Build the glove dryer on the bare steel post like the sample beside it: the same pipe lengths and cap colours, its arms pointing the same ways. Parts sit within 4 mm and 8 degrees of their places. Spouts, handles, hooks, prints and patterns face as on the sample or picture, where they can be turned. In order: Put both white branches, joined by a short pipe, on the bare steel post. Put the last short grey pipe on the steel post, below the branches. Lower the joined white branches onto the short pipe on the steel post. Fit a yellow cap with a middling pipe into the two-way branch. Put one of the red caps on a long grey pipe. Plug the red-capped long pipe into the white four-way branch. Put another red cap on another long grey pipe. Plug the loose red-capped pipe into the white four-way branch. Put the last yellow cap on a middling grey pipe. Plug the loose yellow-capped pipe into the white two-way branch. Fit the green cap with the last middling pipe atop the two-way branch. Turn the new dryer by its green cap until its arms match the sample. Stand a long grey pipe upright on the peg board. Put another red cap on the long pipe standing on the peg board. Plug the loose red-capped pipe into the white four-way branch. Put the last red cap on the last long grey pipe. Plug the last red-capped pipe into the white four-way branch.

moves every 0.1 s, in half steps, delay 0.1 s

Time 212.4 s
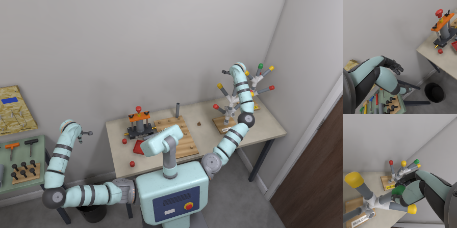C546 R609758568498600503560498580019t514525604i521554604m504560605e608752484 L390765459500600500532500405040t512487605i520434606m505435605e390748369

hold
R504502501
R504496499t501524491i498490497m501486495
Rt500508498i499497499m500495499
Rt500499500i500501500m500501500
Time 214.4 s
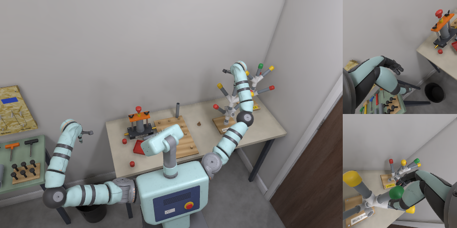C546 R611757568499600500560501580040t513513604i520565606m505566605e606751485 L390765459500600500532500405040t512487605i520434606m505435605e391748368

R501490496t501510499i499494499m500496499
Rt500501500i500499500m500499500
Rt500507499i499496499m500495499
Rt499500501i500498501m500499501
Rt500506500i500495500m500493500
Rt500499500i500501500m500498500
Rt501506499i500498499m500498499
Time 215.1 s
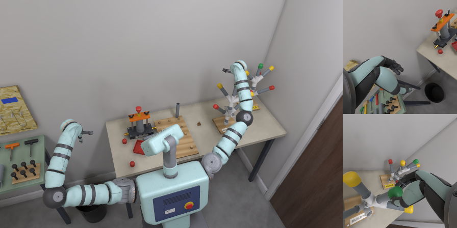C546 R611756568499600500560501580027t513520604i520559606m505560605e606750486 L390765459500600500532500405040t512487605i520434606m505435605e391748368

Rt501513496i499495498m500496498
Rt501517496i499493498m500494498
Rt501515496
Rt501516496i499491498m499492498
Rm499491497
Rt501516495
Rt501517495i499491498
Rt502522492i499488497m500489496
R501500496t504533485i498482495m500483494
R501504496t504536482i498481493m500482492
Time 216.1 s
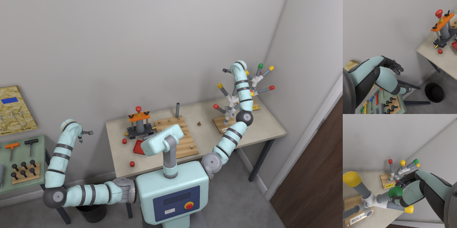C546 R611756568499600500560501580023t513522604i520558605m505559605e606750486 L390765459500600500532500405040t512487605i520434606m505435605e391748368

R500506498t504536482i497480493m500481492
R500510500t504536482i497480493
R500514500
R502518500
R504520501
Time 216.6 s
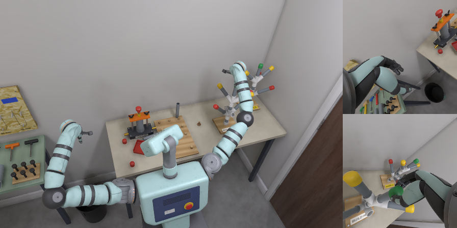C546 R610757567500600500560500580022t513523604i521557605m506559604e607751485 L390765459500600500532500405040t512487605i520434606m505435605e391748368

R504522501
R504522501
R504522501
R504518499
hold
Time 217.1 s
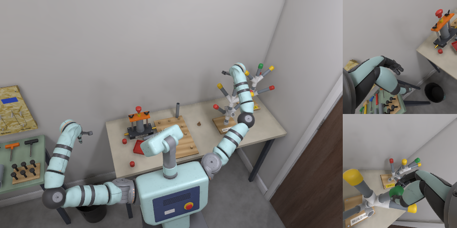C546 R610759567500600501560500580022t513523604i521557605m506559604e608752484 L390765459500600500532500405040t512487605i520434606m505435605e390748369

R504516501
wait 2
R504508501t503531486i497484495m498484494
R504498501t503527489i498486496m499486495
R504496501498496502500t502525491i498487497m499487496
R504498499498490500500t502523492i498488497m500488497
